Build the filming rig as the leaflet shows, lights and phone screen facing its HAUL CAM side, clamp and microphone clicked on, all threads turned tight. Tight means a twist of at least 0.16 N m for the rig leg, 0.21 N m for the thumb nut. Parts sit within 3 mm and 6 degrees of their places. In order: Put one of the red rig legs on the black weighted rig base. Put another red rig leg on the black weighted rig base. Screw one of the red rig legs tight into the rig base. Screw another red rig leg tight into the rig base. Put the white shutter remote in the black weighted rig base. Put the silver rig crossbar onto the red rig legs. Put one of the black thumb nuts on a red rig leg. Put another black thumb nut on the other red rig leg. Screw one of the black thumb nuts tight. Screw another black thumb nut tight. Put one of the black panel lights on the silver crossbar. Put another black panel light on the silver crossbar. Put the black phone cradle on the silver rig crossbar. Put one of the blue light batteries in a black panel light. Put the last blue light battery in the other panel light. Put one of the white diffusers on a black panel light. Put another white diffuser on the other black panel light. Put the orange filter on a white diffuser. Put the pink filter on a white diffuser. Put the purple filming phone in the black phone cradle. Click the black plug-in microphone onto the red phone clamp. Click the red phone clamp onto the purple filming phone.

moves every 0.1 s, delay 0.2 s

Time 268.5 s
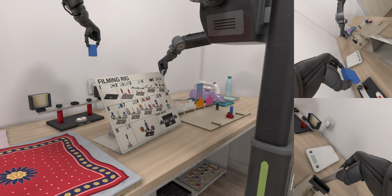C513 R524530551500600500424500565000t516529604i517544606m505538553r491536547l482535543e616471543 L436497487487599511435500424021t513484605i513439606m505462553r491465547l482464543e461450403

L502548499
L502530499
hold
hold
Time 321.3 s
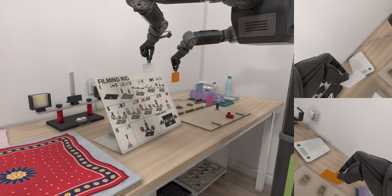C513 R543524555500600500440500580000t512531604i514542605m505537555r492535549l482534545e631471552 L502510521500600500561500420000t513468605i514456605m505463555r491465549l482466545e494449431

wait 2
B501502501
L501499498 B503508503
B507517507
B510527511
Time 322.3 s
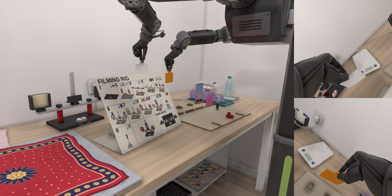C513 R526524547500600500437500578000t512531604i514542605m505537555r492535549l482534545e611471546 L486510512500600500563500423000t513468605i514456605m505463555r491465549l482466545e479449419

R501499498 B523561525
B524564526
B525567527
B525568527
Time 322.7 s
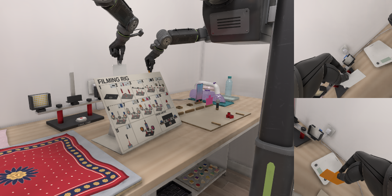C513 R495524531500600500432500573000t512531604i514542605m505537555r492535549l482534545e578471535 L457510493500600500568500427000t513468605i514456605m505463555r491465549l482466545e456449399

B525567527
B524564526
B523560525
B521556523
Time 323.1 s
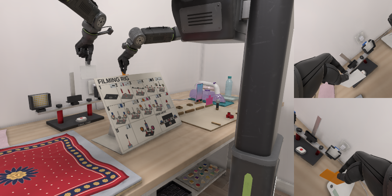C513 R459524509500600500426500568000t512531604i514542605m505537555r492535549l482534545e543471520 L425510468501600500574500433000t513468605i514456605m505463555r491465549l482466545e432449375

B518550520
B516542517
B513534514
B510525510
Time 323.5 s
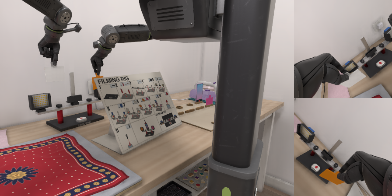C513 R432524489500600500422500563000t512531604i514542605m505537555r492535549l482534545e517471507 L401510446501600500578500438000t513468605i514456605m505463555r491465549l482466545e415449355

B506516506
hold
hold
hold
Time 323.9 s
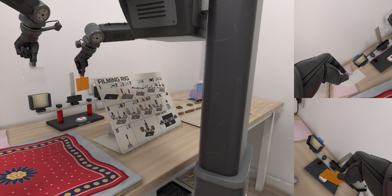C513 R421524480500600500421500561000t512531604i514542605m505537555r492535549l482534545e508471502 L391510437501600500580500440000t513468605i514456605m505463555r491465549l482466545e409449348

L496500515499500502500 B500500500
L488502529499499504500
L482503547498499506500
Rt503508497i501495498 L479505559498499507500
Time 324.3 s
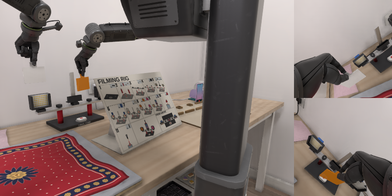C513 R422524481500600500421500561000t512531604i514542605m505537555r492535549l482534545e508471502 L391510439499600500580500440000t513468605i514456605m505463555r491465549l482466545e409449352

L479510565497499508500e520513574
L481518563498499509500e526520574
L487526547e525523560
L492530529500499505500e521525542
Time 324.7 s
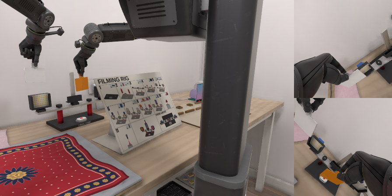C513 R422524481500600500421500561000t513530604i514541605m505537555r492535549l482534545e508471502 L383513458493600496580503441000t513468605i514456605m505463555r491465549l482466545e414453374

L496522513e514516523
L498512504e508509511
L500504500501500502500e503505506
hold
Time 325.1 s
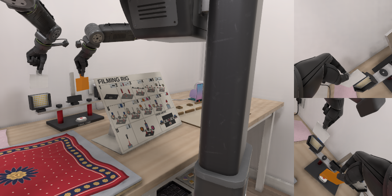C513 R422524481500600500421500561000t513530604i515541605m505537555r492535549l482534545e508471502 L380521468488599495581506441000t513468605i514456605m505463555r491465549l482466545e419459384

hold
hold
hold
hold
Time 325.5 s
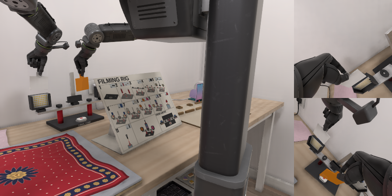C513 R422524481500600500421500561000t513530604i515541605m505537555r492535549l482534545e508471502 L380522469487599495581508441000t513468605i514456605m505463555r491465549l482466545e419459384

L501498497
hold
hold
hold
L501506498499500500500
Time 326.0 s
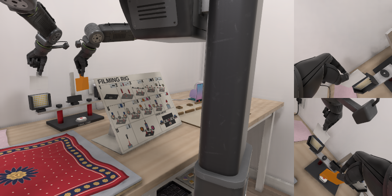C513 R422524481500600500421500561000t513530604i515541605m505537555r492535549l482534545e508471502 L380521468487599495581508441000t513468605i514456605m505463555r491465549l482466545e419459384

L501513498
L501516498499501500500t501492497i501506498m500499500
L501514499
L502509500
L503505500
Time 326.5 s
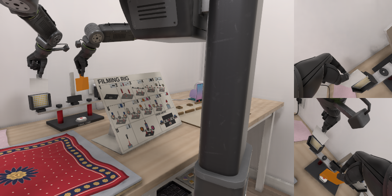C513 R422524481500600500421500561000t513530604i515541605m505537555r492535549l482534545e508471502 L380525468487599494580507441000t513467604i514456606m505463555r491465549l482466545e420462385

L502502499503500498500
L500503496505500496500
L497504494507500495500
L496505493506500495500
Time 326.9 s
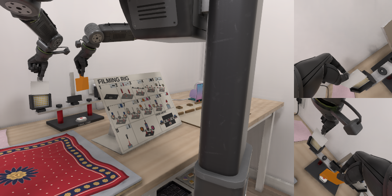C513 R422524481500600500421500561000t513530604i515541605m505537555r492535549l482534545e508471502 L380527469488599496580507441000t513467604i514456606m505463555r491465549l482466545e420463384

L497507494504500496500
L499508495
L500508497t502495499
hold
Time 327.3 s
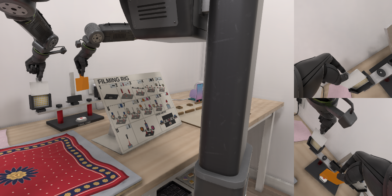C513 R422524481500600500421500561000t513530604i515541605m505537555r492535549l482534545e508471502 L379529467493600502581506441000t512466604i514455606m505463555r491465549l482466545e419465382

Lt502494498i502509497
hold
hold
Li500507498
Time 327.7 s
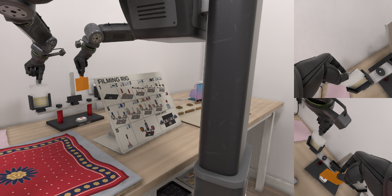C513 R422524481500600500421500561000t513530604i515541605m505537555r492535549l482534545e508471502 L379531467494600502581506441000t513467604i514456606m505463555r491465549l482466545e419465381

L501503499
Rt501509498i500496499 L501511499501500500500
L501519498
L501524497502499500500
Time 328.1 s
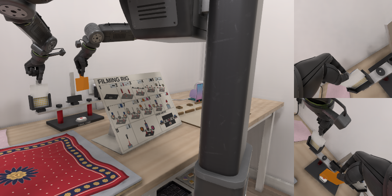C513 R422524481500600500421500561000t513530604i514541605m505537555r492535549l482534545e508471502 L379532467494600502581506441000t513467604i514456606m505462555r491465549l482466545e419466382

L501524497
L501521497e508512507
L501515498501500500500t501496499i501503499
Lt500499500i500499500
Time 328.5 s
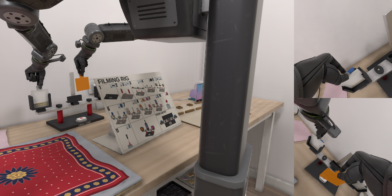C513 R422524481500600500421500561000t513532604i514543606m505537555r492535549l482534545e508471502 L379540467494600504581507442000t513467604i514456606m505462555r491465549l482466545e421471383

Lt500501500
Lt500502500i499499500
Lt500503500i499499500
Lt500503500i499498500
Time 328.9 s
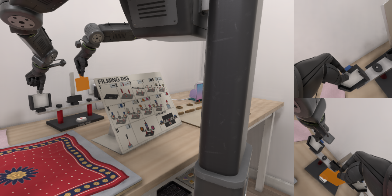C513 R422524481500600500421500561000t513532604i514543606m505537555r492535549l482534545e508471502 L379542467494600504581507442000t513468604i514454606m505462555r491465549l482466545e421472383

L501492499t500506500i499492500m500501503r500500502l500500501
L501478499t500504500i499493500m500500502r500501504l500500502
Rt501506498i501493498 L502468494500503500500t500502500m500500502l500500503
L504465486499509499500m500500502r500501504
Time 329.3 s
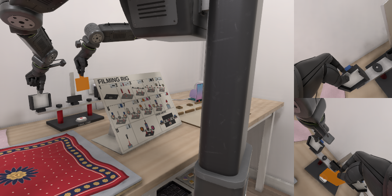C513 R422524481500600500421500561000t513532604i514543606m505537555r492535549l482534545e508471502 L379540467494600504581507442005t513474604i513449606m505463557r491465551l482466546e421470383

R496495497500501500500 L507475475498516499500i500500499r500500502
R488487494500502501500e485489495 L510489468498520498500m500500502r500500502l500500501e481485461
R474484490499504502500e471479489 L517501461497523498500m500500502l500500501
R458486486498506503500e459478480 L526508455497523498500
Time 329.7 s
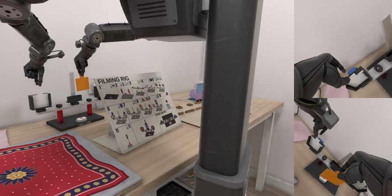C513 R421524481500600500421500561000t512531604i514542605m505537555r492535549l482534545e507470501 L380531462494600503574506433006t513474604i513448605m505463559r491466554l481466548e415464373

R446490482497508503500e451486469 L535510451497522498500m500500502
R441494480497509504500 L543510449498520497500
R439497479497509504500 L547509449498518497500
R440499479497509505500 L550508449498517497500
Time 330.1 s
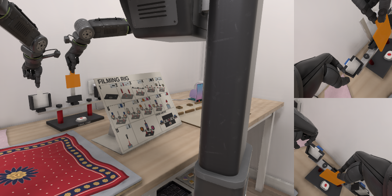C513 R407520476498600497425500566000t512531604i514542605m505537555r492535549l482534545e492465493 L388534448496600502555503417006t513474604i513448605m506463562r491466555l481466549e410462356

R446499481497508504500 L547507454498515497500
R455500484497507504500 L540506461499512498500
R469500489498505503500 L529505473499509498500e501497479
R484500494 L518503485e501498489
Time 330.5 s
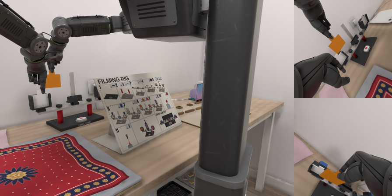C513 R387519470494600494432500573000t512531604i514542605m505537555r492535549l482534545e478466477 L403536433498600501539501408006t513474604i513447605m506463562r491466555l481466549e410462340

Le500498499
hold
hold
hold
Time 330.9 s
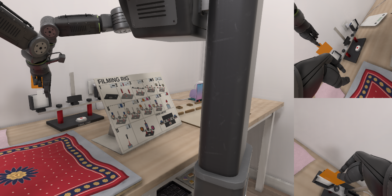C513 R381519468492599493435500576000t512531604i514542605m505537555r492535549l482534545e475466471 L408537427500600500534500406006t513474604i513447605m506463562r491466555l481466549e410462337

hold
hold
hold
R503499501 L502500501
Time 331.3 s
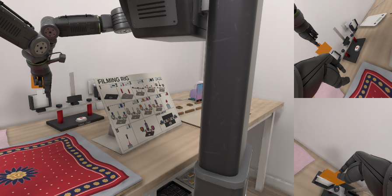C513 R381519468491599493435500576000t512531604i514542605m505537555r492535549l482534545e475466471 L408537427500600500534500406006t513474604i513447605m506463562r491466555l481466549e410462337

hold
Rt502508497
hold
hold
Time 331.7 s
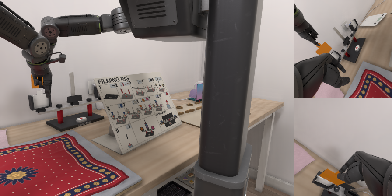C513 R381519468491599493435500576000t512531604i514542605m505537555r492535549l482534545e475466471 L409537427500600500534500406006t513474604i513447605m506463562r491466555l481466549e410462337

R501507498501500502500
R499514496
R499518495501500503500
R500515497
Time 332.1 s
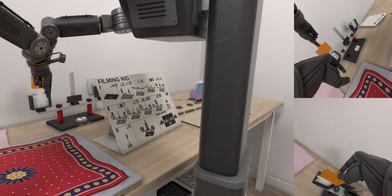C513 R381521467490599494435498576000t513531604i514542605m505537555r492535549l482534545e475468471 L409537427500600500534500406006t513474604i513447605m506463562r491466555l481466549e410462337

R501513498
R502510500
R503507502
R504504502
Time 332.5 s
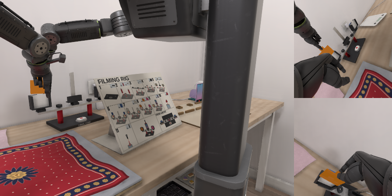C513 R380526467489599494435497576000t513531604i514542605m505537555r492535549l482534545e475470469 L409537427500600500534500406006t513474604i513447605m506463562r491466555l481466549e410462337

R502503501502500498500
R500503497505500496500
R498504495506500495500
R498504494506500495500 L501499500
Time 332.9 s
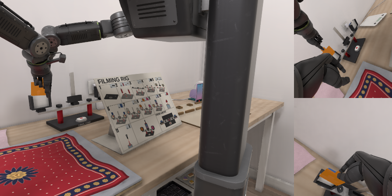C513 R380528467490599496435497576000t513531604i514542605m505537555r492535549l482534545e474471468 L409537428500600500534500406006t513474604i513447605m506463562r491466555l481466549e410462337

R499505495
R500505497503500498500
R502504499
R502502500
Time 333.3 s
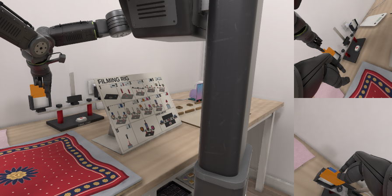C513 R379530465495600501434496575000t513531604i514542605m505537555r492535549l482534545e471471461 L408537427500600500534500406006t513474604i513447605m506463562r491466555l481466549e410462337

hold
hold
hold
R502509500
R503518500501499501500
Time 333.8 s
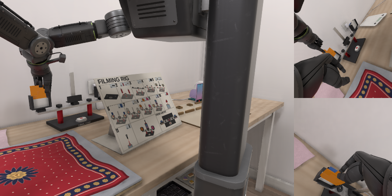C513 R379531465495600502434495575000t513531604i514542605m505537555r492535549l482534545e471472460 L408537428500600500534500406006t513474604i513447605m506463562r491466555l481466549e410462337

R503524500
R503523500t501506499i500496499
R502515500501499501500t500502500i500499500
Rt500499500i500501500
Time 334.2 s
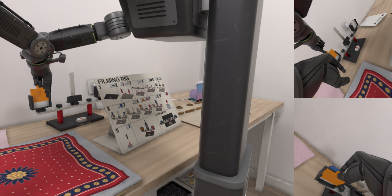C513 R379536465495600503434494575000t513531604i514542605m505537555r492535549l482534545e471475457 L408537428500600500534500406006t513474604i513447605m506463562r491466555l481466549e410462337

Ri500501500
Rt501498499i500502500
Rt500498500i499504501
R503498500t500495500i498510501m500500501r500500501l500500501
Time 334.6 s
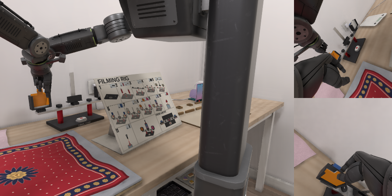C513 R379539465494600504433493574000t512529605i514542605m505537555r492535549l482534545e471476455 L409537427500600500534500406006t513474604i513447605m506463562r491466555l481466549e410462337

R503487500t500494500i498515500m500500504r500500503l501499502
R505475501t500496500i498515498m500500505l500499503e502486519
R517467505500497500500t501500500i499511497m500500505r500500503l500500502e511480544
R533468510500494499500t500503500i500502500l500500501
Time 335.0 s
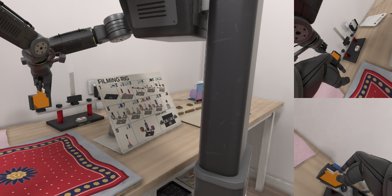C513 R379538465494600504433493574008t512523604i513551606m505537558r492535551l482534546e471475458 L408537427500600500534500406006t513474604i513447605m506463562r491466555l481466549e410462337

R549481514499491498500i500497501r500500502l500500501
R559495517499489498500t500502500i500495501l500500501
R564506518499489498500m500500501r500500502l500500501
R565511518499488498500e549500553
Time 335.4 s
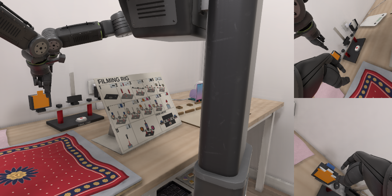C513 R389529468494600504428493569008t512525604i513555605m506537562r492535553l482534548e481470479 L408537428500600500534500406006t513474604i513447605m506463562r491466555l481466549e410462337

R564512517499488497500r500499501l501499501e550499546
R561512516499488497500l501499501e549499539
R553511514499490498500e544498531
R543509511499492498500
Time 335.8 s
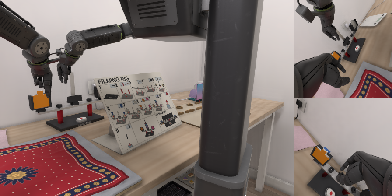C513 R409532474495600503420494559006t513526604i513553605m506537562r492534555l482533549e497470496 L409537428500600500534500406006t513474604i513447605m506463562r491466555l481466549e410462337

R527505507
R514502503
R505501500
hold
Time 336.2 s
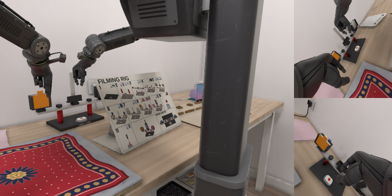C513 R422535477496600502415496552006t513526604i513553605m506537562r492534555l482533550e507469502 L409537428500600500534500406006t513474604i513447605m506463562r491466555l481466549e410462337

hold
hold
B500499499
B500493495
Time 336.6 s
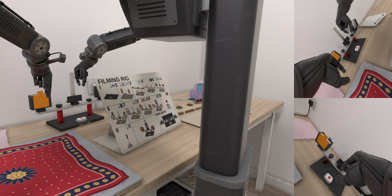C513 R423535477497600501415497552006t513526604i513553605m506537562r492534555l482533550e507469502 L408537428500600500534500406006t513474604i513447605m506463562r491466555l481466549e410462337

B500484488
B500475482
B500467476
B500459470
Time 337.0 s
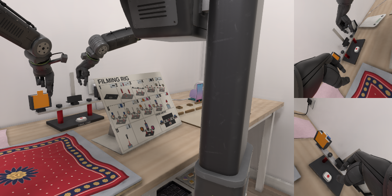C513 R426535482497600502416497554006t513526604i513553605m506537562r492534555l482533550e514469507 L411537433500600500532500405006t513474604i513447605m506463562r491466555l481466549e411462346

B500452465
B499446460
B498441457
B498436453
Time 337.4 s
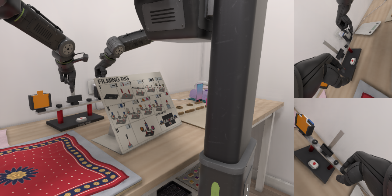C513 R446535507497600502421497561006t513526604i513553605m506537562r492534555l482533550e537469524 L427537459500600500523500403006t513474604i513447605m506463562r491466555l481466549e419462374

B498433451
B498431449
B498430448
B498430448
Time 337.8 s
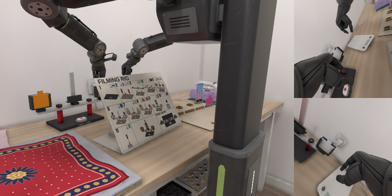C513 R480535539497600502430497572006t513526604i513553605m506537562r492534555l482533550e573469544 L454537494500600500509500400006t513474604i513447605m506463562r491466555l481466549e435462411

B498431449
B498433451
B498436453
B499440456
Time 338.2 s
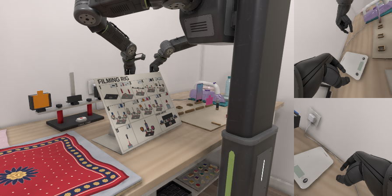C513 R520535568498600502442497581006t513526604i513553605m506537562r492534555l482533550e613469559 L488537528500600500494500400006t513474604i513447605m506463562r491466555l481466549e457462448

B499446460
B499452465
B499459470
B500467476
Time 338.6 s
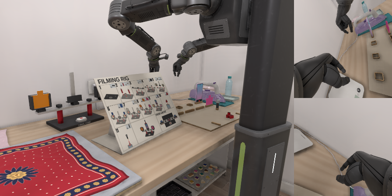C513 R558535588498600502452497588006t513526604i513553605m506537562r492534555l482533550e646469567 L521537552499600500482500402006t513474604i513447605m506463562r491466555l481466549e478462475

B500476482
B500484488
B500492494
hold
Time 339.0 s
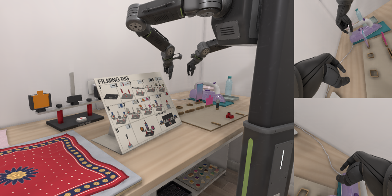C513 R578535596498600503458497591006t513526604i513553605m506537562r492534555l482533550e662469569 L539537563499600500476500403006t513474604i513447605m506463562r491466555l481466549e490462487

hold
hold
hold
hold
